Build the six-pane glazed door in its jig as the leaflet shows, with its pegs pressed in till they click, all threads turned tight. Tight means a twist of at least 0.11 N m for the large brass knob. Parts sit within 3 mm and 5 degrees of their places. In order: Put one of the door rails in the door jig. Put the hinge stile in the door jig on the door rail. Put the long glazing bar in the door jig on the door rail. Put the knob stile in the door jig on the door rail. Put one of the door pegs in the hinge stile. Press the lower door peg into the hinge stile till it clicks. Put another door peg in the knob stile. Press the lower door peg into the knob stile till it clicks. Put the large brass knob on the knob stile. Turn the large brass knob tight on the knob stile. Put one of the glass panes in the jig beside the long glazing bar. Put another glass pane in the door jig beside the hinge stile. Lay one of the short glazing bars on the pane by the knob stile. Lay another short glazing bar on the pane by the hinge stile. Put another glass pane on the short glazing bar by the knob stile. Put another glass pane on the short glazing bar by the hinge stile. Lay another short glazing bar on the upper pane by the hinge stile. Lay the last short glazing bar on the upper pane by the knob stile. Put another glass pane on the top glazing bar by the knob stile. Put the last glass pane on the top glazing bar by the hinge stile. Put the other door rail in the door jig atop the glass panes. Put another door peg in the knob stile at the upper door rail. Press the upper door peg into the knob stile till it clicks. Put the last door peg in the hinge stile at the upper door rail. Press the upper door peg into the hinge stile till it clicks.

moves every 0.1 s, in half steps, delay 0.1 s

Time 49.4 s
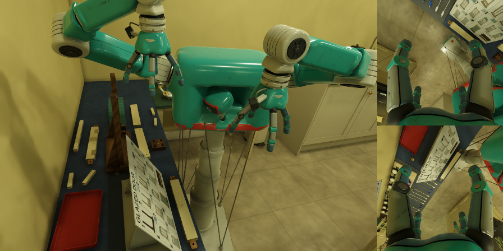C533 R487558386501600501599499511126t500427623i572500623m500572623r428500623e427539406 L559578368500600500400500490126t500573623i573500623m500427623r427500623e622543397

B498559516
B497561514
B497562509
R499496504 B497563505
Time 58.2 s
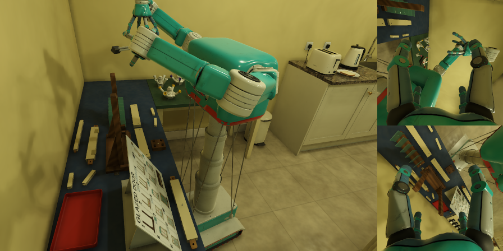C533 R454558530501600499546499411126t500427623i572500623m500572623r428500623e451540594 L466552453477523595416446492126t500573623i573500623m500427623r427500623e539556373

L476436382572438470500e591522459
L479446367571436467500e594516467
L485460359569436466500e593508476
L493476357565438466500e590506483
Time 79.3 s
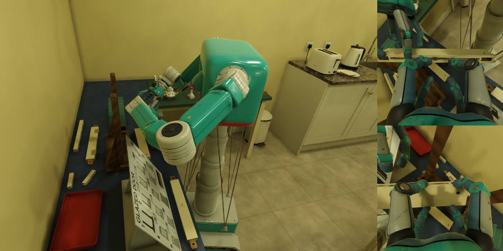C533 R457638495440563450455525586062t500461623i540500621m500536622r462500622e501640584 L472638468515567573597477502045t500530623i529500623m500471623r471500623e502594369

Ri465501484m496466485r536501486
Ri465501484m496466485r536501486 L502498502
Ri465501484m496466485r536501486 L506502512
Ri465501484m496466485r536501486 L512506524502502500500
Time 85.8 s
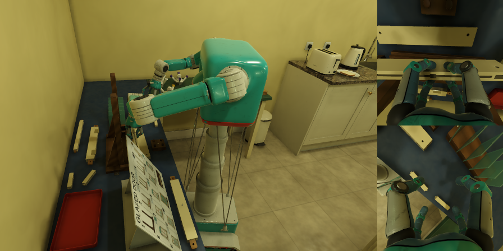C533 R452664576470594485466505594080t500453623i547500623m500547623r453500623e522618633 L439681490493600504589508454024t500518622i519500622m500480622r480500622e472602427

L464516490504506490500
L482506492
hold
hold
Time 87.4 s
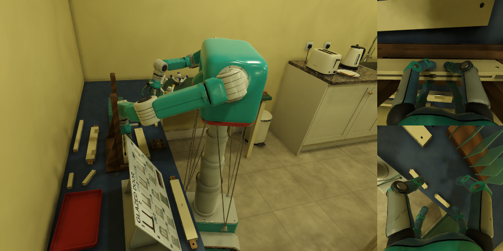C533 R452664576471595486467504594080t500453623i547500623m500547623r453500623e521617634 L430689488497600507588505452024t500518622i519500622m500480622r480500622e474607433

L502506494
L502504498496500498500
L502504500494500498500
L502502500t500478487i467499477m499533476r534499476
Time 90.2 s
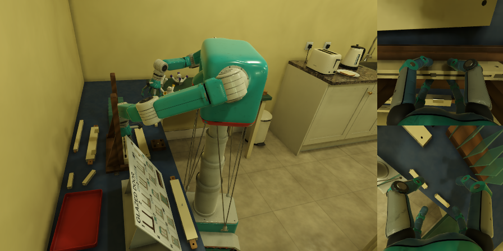C533 R453664576471595486467504594080t500453623i547500623m500547623r453500623e521617634 L430691487499600503588503453041t500527623i527500623m500472623r472500623e475609436

L512452504
L528454508
L542458512
L542466512
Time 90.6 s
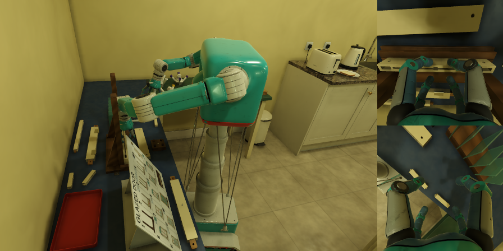C533 R452664576471595486467504594080t500453623i547500623m500547623r453500623e521617634 L434682488499600503588503453041t500527623i527500623m500472623r472500623e472603431

L530474508
L516484504
L506494502
hold
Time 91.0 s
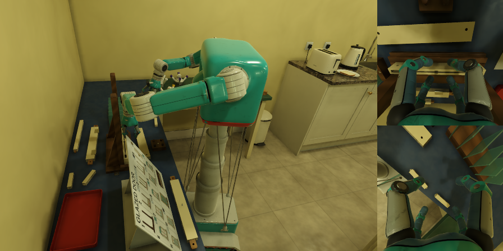C533 R453664576471595486467504594080t500453623i547500623m500547623r453500623e521617634 L440678490499600503588503453041t500527623i527500623m500472623r472500623e471600428

hold
hold
R512502494 L508494498500500506500
R526508486500502500500 L516490492500502512500
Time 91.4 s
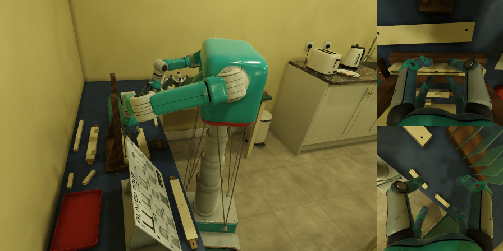C533 R453664576471595486467504594080t500453623i547500623m500547623r453500623e521617634 L440678490498600503588503453041t500527623i527500623m500472623r472500623e471600428

R546518476 L532474478502504516500
R560528468 L548456462504506518500
R574536462 L552438450504506518500
R578540460502500500500 L548428444504504514500e508446420
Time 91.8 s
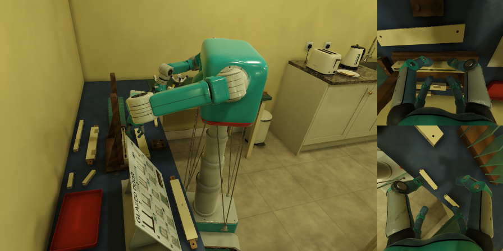C533 R465671570471595486468504595080t500453623i547500623m500547623r453500623e527623633 L448669482485599505585516450041t500527623i527500623m500472623r472500623e472594413

R574538460 L540420440504502510500
R564532466 L530418436502502508500
R548524474498498500500 L520418434502502508500
R532516484 L516418434502500508500
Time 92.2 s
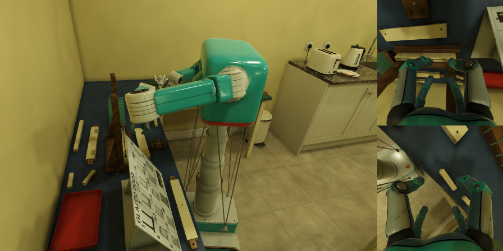C533 R478678563471595487467503594080t500453623i547500623m500547623r453500623e533629630 L455654471478597507583523449041t500527623i527500623m500472623r472500623e475584400

R516508492 L510420432504500506500
L504422428504500504500
L498424422502500504500
L496428422502500504500
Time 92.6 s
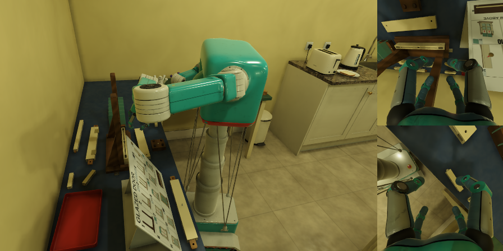C533 R480680561471595486467504594080t500453623i547500623m500547623r453500623e536631629 L456636453473596510581529449041t500527623i527500623m500472623r472500623e488569379

L494432420504500502500
L494438416506498502500e582454442
L494448416506496502500
R502498500 L494462424504496500500
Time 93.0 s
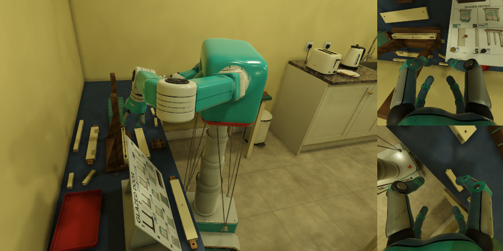C533 R480680561471595486467504594080t500453623i547500623m500547623r453500623e536630629 L454623436470595514581532452041t500527623i527500623m500472623r472500623e505560366

L496476442504496498500
L498486462506496498500
L500494482
L500498494
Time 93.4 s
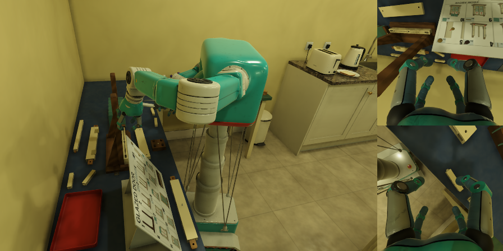C533 R481680561471595486467504594080t500453623i547500623m500547623r453500623e536630629 L454620427471594516583533455041t500527623i527500623m500472623r472500623e514558362

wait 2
L502498500
hold
B500500502
B500500508
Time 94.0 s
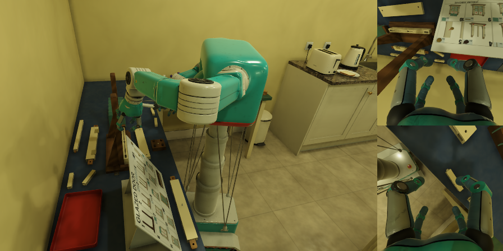C533 R480680562471595486467504594080t500453623i547500623m500547623r453500623e536630629 L454620427471594516583533455041t500527623i527500623m500472623r472500623e514558362

B500500517
B500500528
L504496498 B500501537
R500498498 B500502544
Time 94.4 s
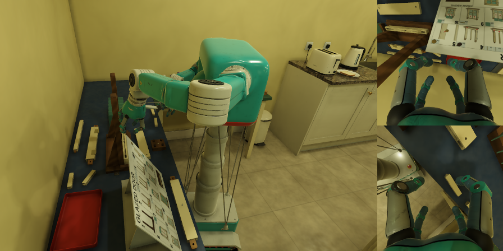C533 R477680558472595484462504592080t500453623i547500623m500547623r453500623e531630629 L458620422470594514585533459041t500527623i527500623m500472623r472500623e519558361

L500500498 B500503550
B500503558
B500505563
L502496500 B500507568
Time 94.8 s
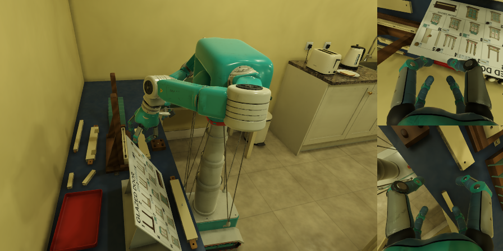C533 R469680546474595480448504585080t500453623i547500623m500547623r453500623e513630625 L471620409468594509590533473041t500527623i527500623m500472623r472500623e540558358

B500508573
L501498498 B500510578
B500512580
R501498498 B500514580
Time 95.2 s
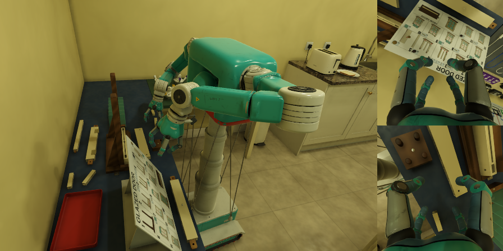C533 R460680528479595475430504572080t500453623i547500623m500547623r453500623e486630614 L493620394467594502594533494041t500527623i527500623m500472623r472500623e570558360

B500516580
B500518580
B501521579
B502523578
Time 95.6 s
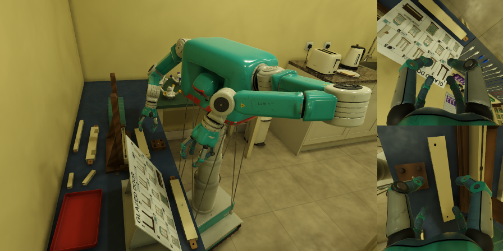C533 R456680504487595471414504551080t500453623i547500623m500547623r453500623e455631591 L523620384468594494593533519041t500527623i527500623m500472623r472500623e610558373

B503525575
B504527570
B505528561
B505530550
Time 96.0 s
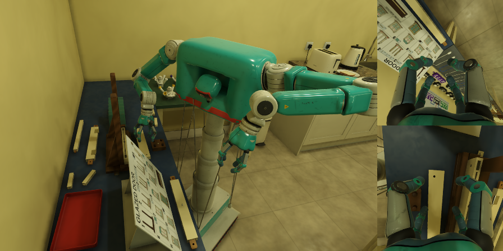C533 R457680481494595468404504529080t500453623i547500623m500547623r453500623e436631566 L550620380470594486586533540041t500527623i527500623m500472623r472500623e637558390

B504531540
B503532537
B502533533
R501496502 L500498500 B502534526
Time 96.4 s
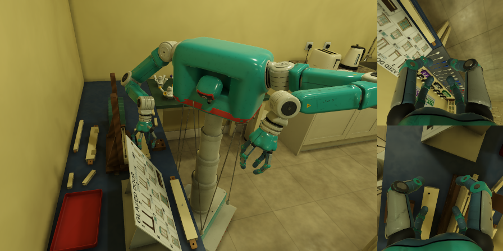C533 R459680470498595468402504518080t500453623i547500623m500547623r453500623e428631552 L563620380472594483580533549041t500527623i527500623m500472623r472500623e649558401

B502535521
R498498501 B501536511
hold
L500496504
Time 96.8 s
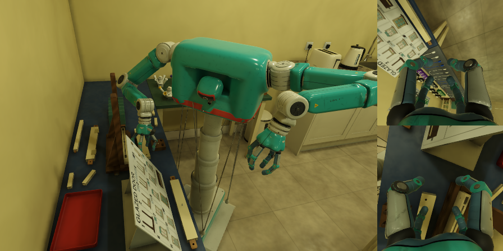C533 R459680466499595468401504514080t500453623i547500623m500547623r453500623e425630547 L567620380473594482579533552041t500527623i527500623m500472623r472500623e652558404

hold
hold
R493490513 B500500500
R485478528
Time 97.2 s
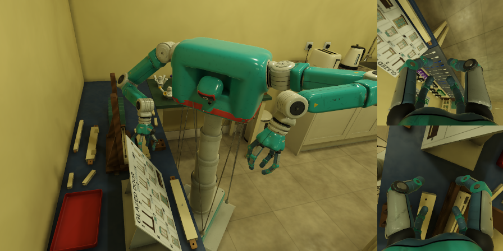C533 R459679467499595468401503514080t500453623i547500623m500547623r453500623e425630548 L567620380473594482579533552041t500527623i527500623m500472623r472500623e651558404

R475460538498496501500
R459446542498490501500
R452436538496480502500
R450432533496474505500
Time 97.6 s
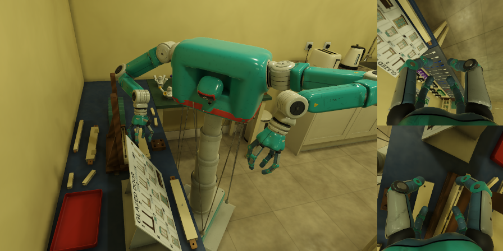C533 R452671475500594467400503509080t500453623i547500623m500547623r453500623e420621555 L567620380473594482578533552041t500527623i527500623m500472623r472500623e651558404

R455438526496476505500
R461448520496480505500
R464454517497482504500
R460452514497484504500e488392511
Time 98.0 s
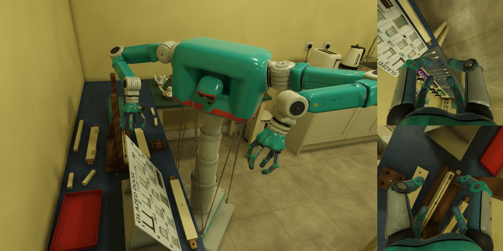C533 R443658480503593464400500492080t500453623i547500623m500547623r453500623e413598563 L567620380473594482579533552041t500527623i527500623m500472623r472500623e651558404

R456450514499484503500
R452448516499484503500
R450448517498484505500
R454450515500482504500
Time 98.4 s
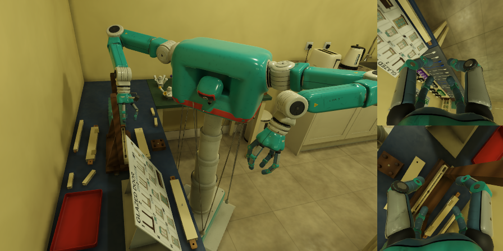C533 R432646483505593463402497478080t500453623i546500623m500547623r453500623e413563564 L567620380473594482579533552041t500527623i527500623m500472623r472500623e651558404

R456452512499482503500
R444452509500482504500e541384463
R431448511499482507500e536436499
R422448516500478509500
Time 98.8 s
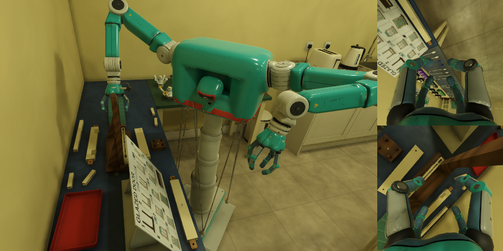C533 R421636485506593464406493465080t500453623i546500623m500547623r453500623e421537557 L567620380473594482578533552041t500527623i527500623m500472623r472500623e651558404

R413454519503474510500
R408468519505470509500
R404496519507468510500
R406526522508468511500
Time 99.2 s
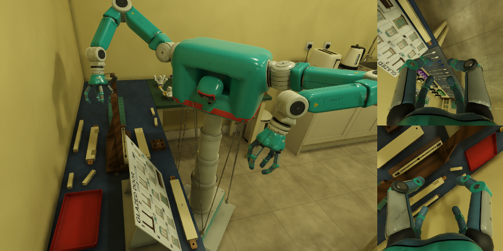C533 R401630489507595468416488446080t500453623i546500623m500547623r453500623e421540562 L567620380472594482578533552041t500527623i527500623m500472623r472500623e651558404

R417556523511470512500
R437578522513474511500
R454592520512478510500
R466598518511480508500
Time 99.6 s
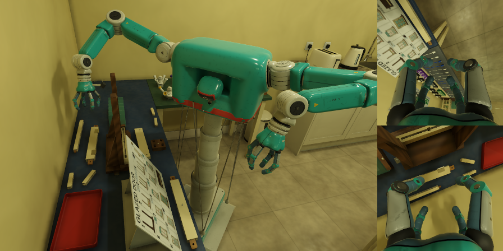C533 R387643493506597476428488431080t500453623i546500623m500547623r453500623e414554562 L567620380473594482578533552041t500527623i527500623m500472623r472500623e651558404

R475602517511482508500
R483602516513484507500
R490604516515484508500
R494602514515484508500
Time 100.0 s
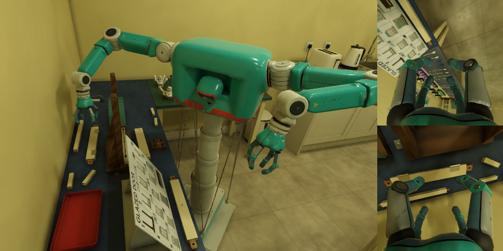C533 R382666497504599486439491421080t500453623i546500623m500547623r453500623e409574560 L567620380473594482578533552041t500527623i527500623m500472623r472500623e651558404

R496594513514484506500
R498578510514486506500
R500550504513490504500
R501526502510494502500
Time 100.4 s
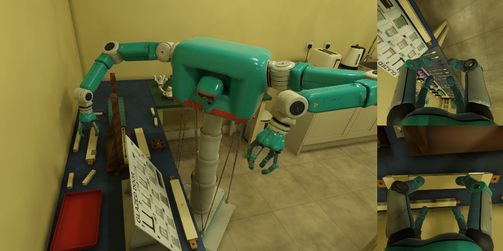C533 R381686499501600498449499414080t500453623i546500623m500547623r453500623e408593554 L567620380473594482579533552041t500527623i527500623m500472623r472500623e651558404

R501510502
R501502502501498502500
hold
hold
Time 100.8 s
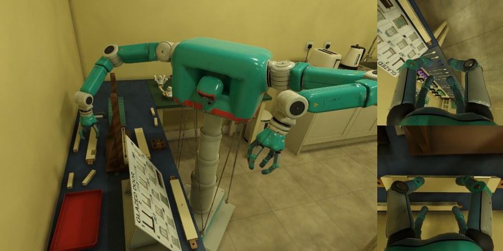C533 R381688499500600500450500413080t500453623i546500623m500547623r453500623e408594553 L567620380473594482578533552041t500527623i527500623m500472623r472500623e651558404

hold
R501508502
R503522501
R503536501
R502540499499500503500
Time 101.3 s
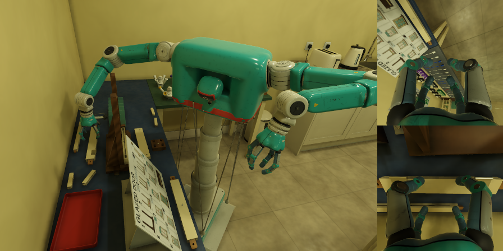C533 R381691500500600500450500413080t500453623i546500623m500547623r453500623e409598552 L567620380473594482579533552041t500527623i527500623m500472623r472500623e651558404

R502538499
R503536501
R501530502
R501522502
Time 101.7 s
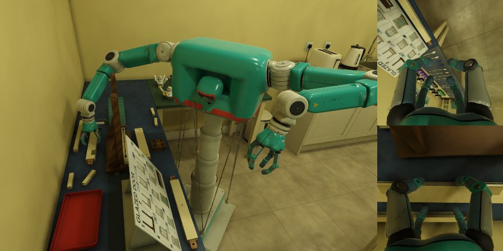C533 R381699499499600500450500413080t500453623i546500623m500547623r453500623e410603550 L567620380473594482579533552041t500527623i527500623m500472623r472500623e651558404

R501512502
hold
hold
Rt500504500i496500500m500496500r504500500
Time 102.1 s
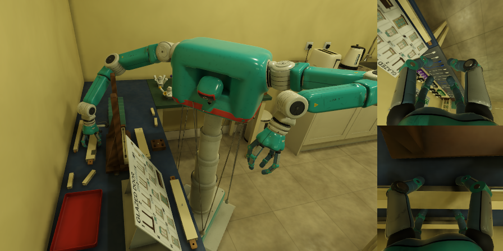C533 R381702500499600500450500413080t500453623i546500623m500547623r453500623e411605549 L567620380473594482579533552041t500527623i527500623m500472623r472500623e651558404

Rt500505500i495500500m500495500r505500500
Rt500505500i495500500m500495500r505500500
Rt500505500i495500500m500495500r505500500
Rt500505500i495500500m500495500r505500500
Rt500505500i495500500m500495500r505500500
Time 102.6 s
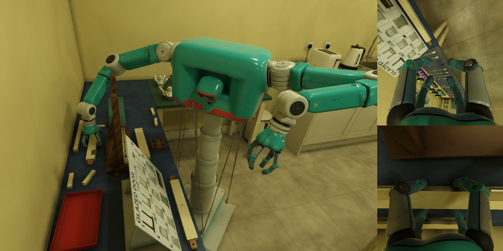C533 R381702500499600500450500413067t500460623i540500623m500541623r459500623e411605550 L567620380473594482579533552041t500527623i527500623m500472623r472500623e651558404

Rt500505500i495500500m500495500r505500500
Rt500505500i495500500m500501500r505500500
Rt500501500i495500500m500501500r500500501
Rt500505499i494500499m500493499r506500499
Rt500515495i479500493m500476493r522500493
Rt500525490i467500485m500463485r536500484
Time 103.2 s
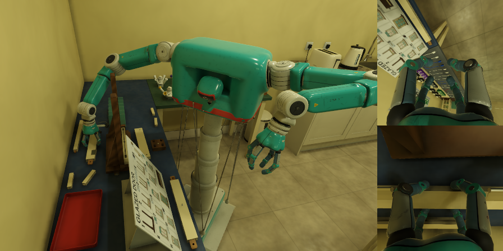C533 R381702500499600500450500413061t500464623i535500623m500538623r462500623e411605550 L567620380473594482578533552041t500527623i527500623m500472623r472500623e651558404

R500494500t500528488i463500481m500461482r539500481
R500482500m500463483r537500483
R500468500t500526489i465500483
R500456500
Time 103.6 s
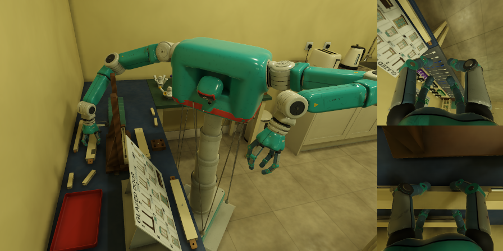C533 R381699499499600500450500413055t500467622i533500622m500536622r465500622e410603550 L567620380473594482579533552041t500527623i527500623m500472623r472500623e651558404

R500448500
R500452500
R501464502
R501480502
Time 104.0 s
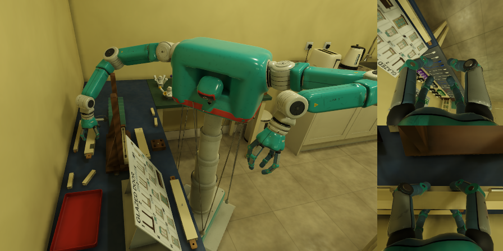C533 R381690499499600500450500413055t500467622i533500622m500536622r465500622e409597553 L567620380473594482579533552041t500527623i527500623m500472623r472500623e651558404

hold
R500496500
hold
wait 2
R498480501496500497500
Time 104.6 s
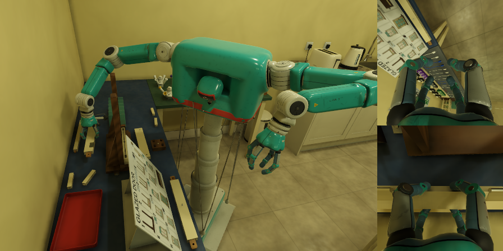C533 R381690499499600500450500413055t500467622i533500622m500536622r465500622e409596553 L567620380473594482579533552041t500527623i527500623m500472623r472500623e651558404

R496462500491502496500
R490438494487502493500e497456515
R488420486485502492500e495448512
R484404470485502492500e496450509
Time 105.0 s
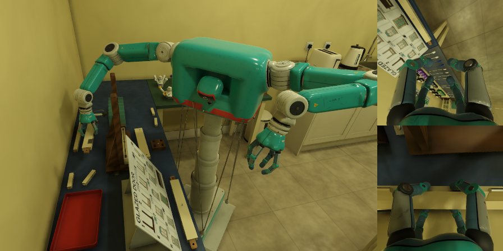C533 R380683499502600495449497414055t500467622i533500622m500536622r465500622e408591555 L567620380473594482579533552041t500527623i527500623m500472623r472500623e651558404

R486402464489502492500e496456500
R491402457493502495500
R495400451495502498500
R502404447
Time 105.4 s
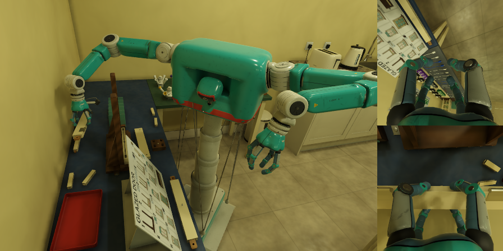C533 R377662491507599486448491415055t500467622i533500622m500536622r465500622e408581556 L567620380473594482578533552041t500527623i527500623m500472623r472500623e652558404

R503404446
R510404445
R514406445i465501483m499463483r537501483
R517406446504498503500i465501483m499463483r537501483
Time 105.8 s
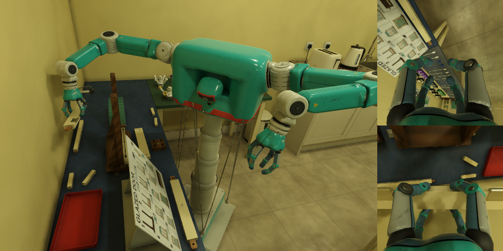C533 R379640478507599485448491415055t500467622i533500622m500536622r465500622e406576550 L567620380473594482578533552041t500527623i527500623m500472623r472500623e652558404

R520406447506498503500i465501483m499463483r537501483
R524404447509498504500i465501483m499463483r537501483
R525404449510498506500i465501483m498463483r537501483e492486441
R525410453514498509500i465501483m498463483r537501483
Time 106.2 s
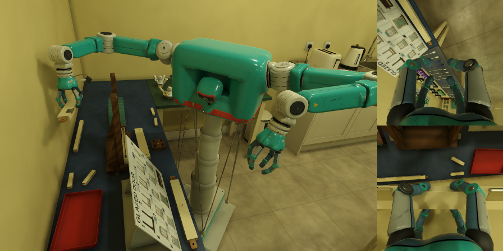C533 R383622468505599489449493414055t500467622i533500622m500536622r465500622e404575542 L567620380473594482578533552041t500527623i527500623m500472623r472500623e652558404

R523420461516498510500i465501483m498463483r537501483
R517442473512498505500i465501483m498463483r537501483
R511460483505500502500i465501483m498463483r537501483
R506478495501500502500i465501483m498463483r537501483
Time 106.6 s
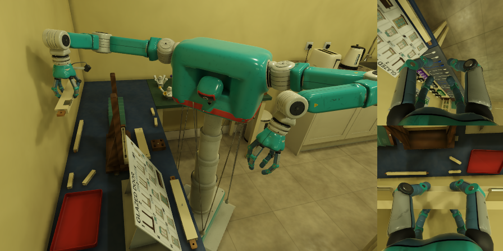C533 R387605459500600500450499413055t500467622i533500622m500536622r465500622e403571527 L567620380473594482579533552041t500527623i527500623m500472623r472500623e651558404

Ri465501483m498463483r537501483
Ri465501483m498463483r537501483
Ri465501483m498463483r537501483
Ri465501483m498463483r537501483 B499500499
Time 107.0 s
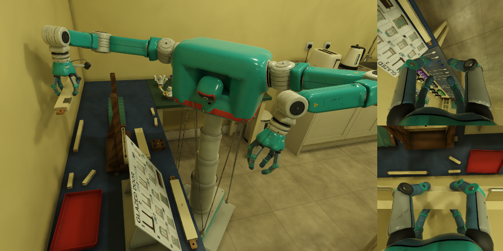C533 R388604459499600500450499413055t500467622i533500622m500536622r465500622e403571527 L567620380473594482579533552041t500527623i527500623m500472623r472500623e651558404

Ri465501483m498463483r537501483 B495500489
Ri465501483m498463483r537501483 B488500472
R502494508i465501483m498463483r537501483 L501496506 B482500455
Ri465501483m498463483r537501483 B478499447
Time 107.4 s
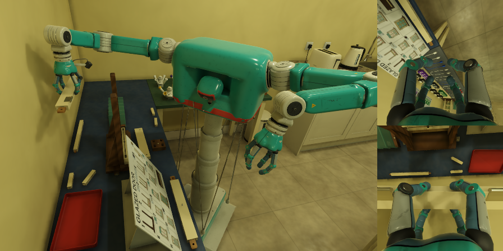C533 R388604469499600500446499416055t500467622i533500622m500536622r465500622e408571540 L563620382472594483581533548041t500527623i527500623m500472623r472500623e648558401

Rt500525490i465501483m498463483r537501483 B478497445
R500498500i465501483m498463483r537501483 B482496450
Ri465501483m498463483r537501483 L498500497 B489495460
R499498498i465501483m498463483r537501483
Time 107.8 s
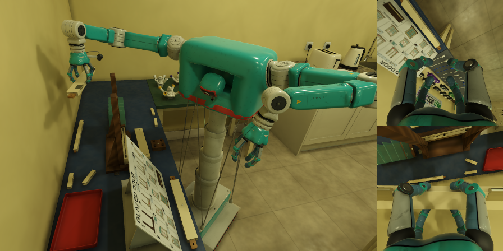C533 R390604496499600500436499423055t500467622i533500622m500536622r465500622e417571562 L553620388470594486586533539041t500527623i527500623m500472623r472500623e639558396

Ri465501483m498463483r537501483
R501496494i465501483m498463483r537501483 L503498498
Ri465501483m498463483r537501483
Ri465501483m497463483r537501482
